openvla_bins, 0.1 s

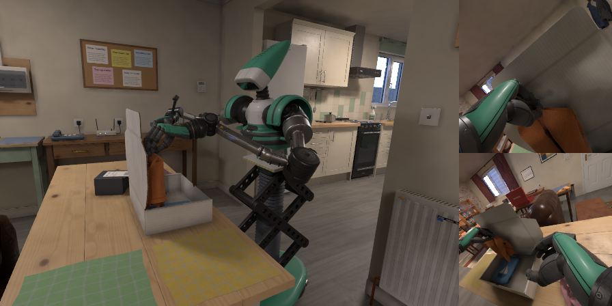R -295 -89 1150, 39 66 -64, -88 8 -46, 34, tips 15 22 125, 21 71 125, 4 71 125, -12 71 122, -27 73 110. L -256 -4 804, -59 80 -13, 66 57 49, 0, tips 15 -37 125, 22 -49 125, 8 -50 126, -12 -47 122, -27 -49 109. Base. Camera 1205, 3 -98 -21

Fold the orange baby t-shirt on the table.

129 129 126 127 128 127 92 128 127 129 128 129 128 128 130 128 128 130 128 128 130 128 129 127 128 129 128 127 0 128 128 128 128 128 128 128 128 128 128 128 128 128 128 128 128 128 128
